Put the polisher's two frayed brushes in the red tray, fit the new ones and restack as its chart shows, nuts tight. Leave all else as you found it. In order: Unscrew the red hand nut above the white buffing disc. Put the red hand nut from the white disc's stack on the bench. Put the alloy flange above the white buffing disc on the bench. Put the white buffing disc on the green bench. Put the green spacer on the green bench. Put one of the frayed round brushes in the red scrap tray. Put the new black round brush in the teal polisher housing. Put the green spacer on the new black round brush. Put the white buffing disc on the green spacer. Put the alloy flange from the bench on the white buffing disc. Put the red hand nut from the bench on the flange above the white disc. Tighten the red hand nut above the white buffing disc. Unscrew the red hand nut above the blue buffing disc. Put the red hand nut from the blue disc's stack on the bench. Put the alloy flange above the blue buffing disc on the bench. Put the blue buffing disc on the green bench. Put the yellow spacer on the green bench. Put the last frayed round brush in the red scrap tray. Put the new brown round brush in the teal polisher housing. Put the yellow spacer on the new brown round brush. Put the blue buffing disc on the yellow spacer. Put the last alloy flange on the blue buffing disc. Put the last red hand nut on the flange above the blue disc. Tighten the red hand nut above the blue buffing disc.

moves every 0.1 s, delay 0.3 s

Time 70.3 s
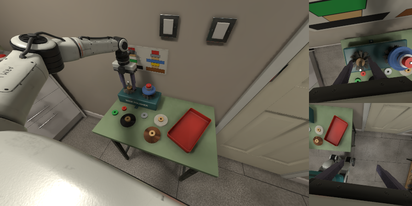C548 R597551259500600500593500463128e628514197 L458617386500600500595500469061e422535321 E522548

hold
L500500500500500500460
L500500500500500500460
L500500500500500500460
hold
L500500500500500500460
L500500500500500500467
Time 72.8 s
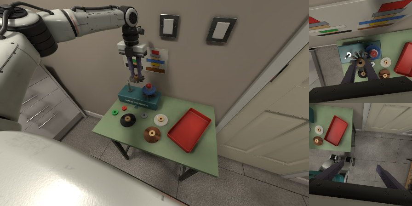C548 R597551258500600500593500463128e628514197 L477590376499600500595501469032e426522320 E522548

L547509475e527501502
L547511475e530503502
L547512476e532505501
L546513476e533505499
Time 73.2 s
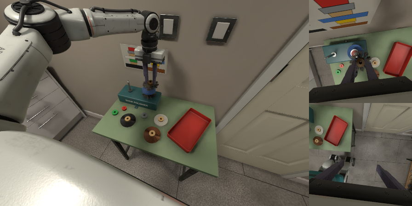C548 R597551259500600500593500463128e628514197 L495592366499600500595501469032e436521322 E522548

L545514476e535504497
L545516476
L545518476
L544519477
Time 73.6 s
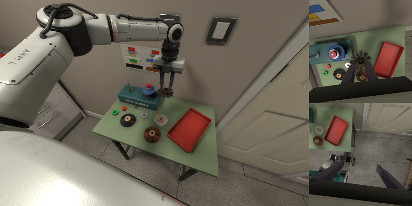C548 R597551258500600500593500463128e628514197 L518598354499600500595500469032e451522322 E522548

L543521478
L542524478e539514486
L540528479
L537533481
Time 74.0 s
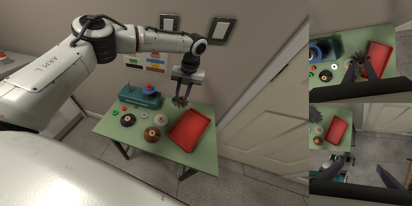C548 R597551258500600500593500463128e628514197 L537605344499600500595501469032e468527320 E522548

L529539485
L517542491
L508538496
L502528500
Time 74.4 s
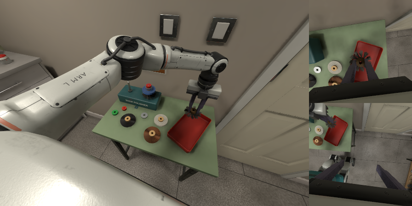C548 R597551259500600500593500463128e628514197 L555618335499600500595500469032e485536313 E522548

L500517500
L500510500
L500505500
hold
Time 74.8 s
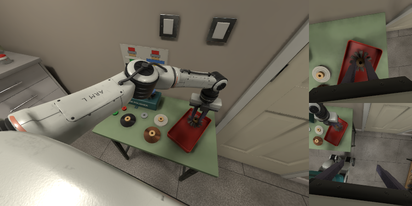C548 R597551258500600500593500463128e628514197 L560633332500600500595500469032e491547308 E522548

hold
hold
L500500500500500500529
hold
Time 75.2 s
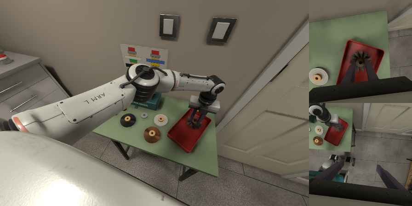C548 R597551258500600500593500463128e628514197 L560636332500600500595500469032e492549307 E522548

hold
hold
hold
hold
L500496500
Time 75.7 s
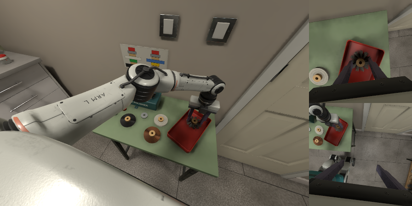C548 R597551258500600500593500463128e628514197 L560636332500600500595500469061e492549307 E522548

L500488500
L496483501e493483506
L489482501e485481512
L476485501e472481520
L461488502e457479525
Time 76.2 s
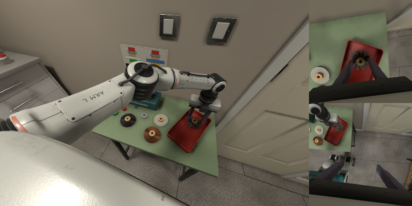C548 R597551258500600500593500463128e628514197 L560633332500600500595500469061e491547308 E522548

L450489503e448477525
L446493502e447483521
L446495502e448484515
L445497502
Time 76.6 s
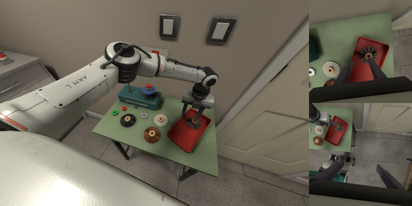C548 R597551259500600500593500463128e628514197 L547627333500600501595500469061e479538316 E522548

L445497502
L445497503
L445499503e450494500
L446500503e451493496
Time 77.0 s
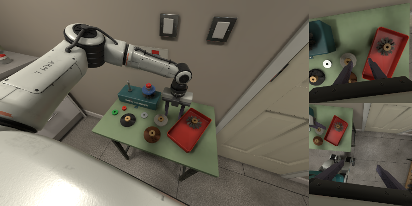C548 R597551258500600500593500463128e628514197 L523624334501600501595500469061e456531323 E522548

L446500502e452495493
L446501502e450497489
L445502503e451500486
L446503503e452503483
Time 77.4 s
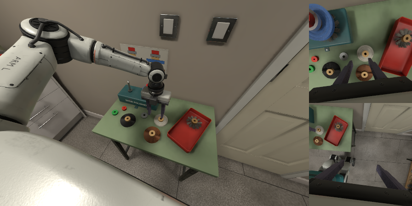C548 R597551258500600500593500463128e628514197 L500624335501600501595499469061e433528323 E522548

L447504503
L449506502e454514477
L458508501
L472510501
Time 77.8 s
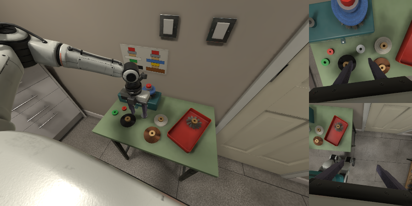C548 R597551259500600500593500463128e628514197 L476625336501600500595499469061e412528317 E522548

L486508501
L495505501
hold
hold
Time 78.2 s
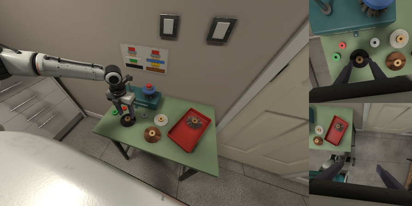C548 R597551258500600500593500463128e628514197 L460628336500600500595500468061e396533308 E522548

hold
L500507500
L499514500
L499517500
L500516499
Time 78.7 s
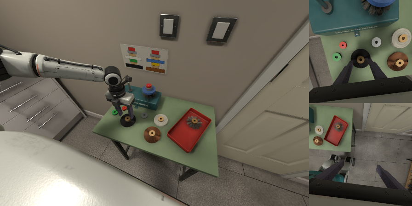C548 R597551258500600500593500463128e628514197 L460629336500600500595500469061e396534308 E522548

L500511499
L500506500
L500502501
hold
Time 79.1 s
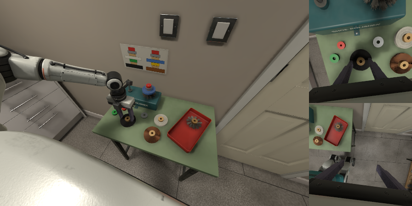C548 R597551258500600500593500463128e628514197 L460635336500600500595500469061e397536309 E522548

hold
L500500500500500500460
L500500500500500500460
L500500500500500500460
hold
L500500500500500500460
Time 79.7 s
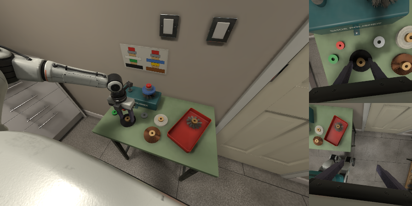C548 R597551258500600500593500463128e628514197 L459637336500600500595500469061e397536309 E522548

L500500500500500500467
L500499500
L500492500500498500500
L500482501500496500500
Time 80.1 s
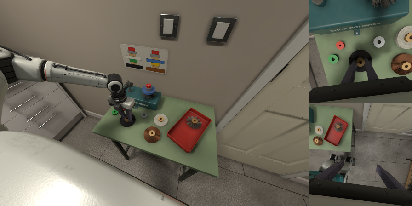C548 R597551258500600500593500463128e628514197 L459637336500600500595500469032e397536309 E522548

L500469506500494500500
L499458511500493500500
L499453518500493500500
L500453526500492500500
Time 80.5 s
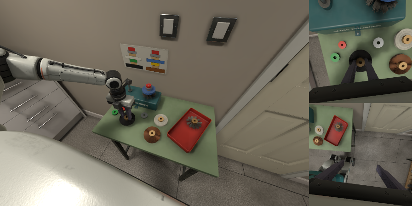C548 R597551258500600500593500463128e628514197 L459632337500600500596500472032e396535308 E522548

L500457532499492500500
L500461536499492501500
L499465541500493501500
L499468544501493500500e521487511
